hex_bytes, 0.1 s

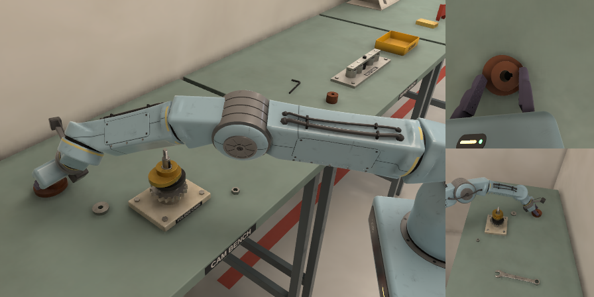R -375 609 767, -53 72 44, 63 -1 77, 55. Camera 639, 0 58 82, 100 0 0

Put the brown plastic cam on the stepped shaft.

7F780980C8008008003BC
